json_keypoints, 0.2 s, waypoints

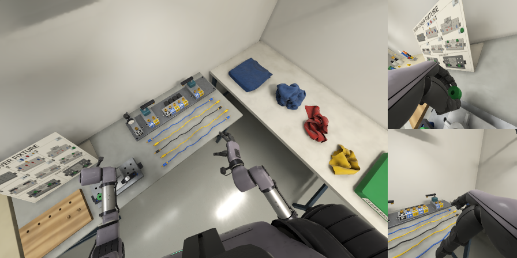R 341 -196 1090, 57 32 -75, 75 -57 33, 96, tips 15 -12 123, 26 105 124, 5 106 125, -16 106 122, -40 102 103. L 415 511 959, 1 0 -100, -35 -94 -1, 28, tips 15 -25 124, 22 -68 126, 5 -68 125, -12 -42 57, -28 -39 52. Base. Camera 213 -17 1765, 35 -11 -93, -30 -95 0
{"right": {"points": [272.7, -234.9, 1180.7, 297.9, -163.3, 1071.2, 385.0, -229.7, 1109.2], "thumb": [15.0, -12.1, 123.1], "index": [25.9, 105.4, 124.4], "middle": [5.0, 106.3, 125.3], "ring": [-16.1, 106.2, 121.7], "little": [-39.7, 102.0, 103.2]}, "left": {"points": [414.5, 510.0, 1079.3, 406.7, 487.9, 959.2, 423.7, 533.2, 959.5], "thumb": [14.7, -24.6, 124.3], "index": [22.3, -67.8, 125.7], "middle": [5.0, -67.9, 124.6], "ring": [-11.6, -41.5, 57.0], "little": [-27.5, -39.2, 52.1]}, "base": [0.0, 0.0, 0.000]}

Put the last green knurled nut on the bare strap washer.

{"right": {"points": [272.0, -235.2, 1180.9, 297.3, -163.5, 1071.4, 384.4, -230.0, 1109.4]}, "left": {"points": [366.3, 420.7, 1099.3, 362.0, 404.8, 979.3, 370.3, 437.5, 979.4], "thumb": [17.5, -47.4, 117.4], "index": [21.3, -54.9, 121.7], "middle": [5.0, -58.2, 120.8], "ring": [-11.6, -42.5, 56.0], "little": [-27.5, -40.2, 51.1]}, "base": [0.1, -0.1, 0.000]}
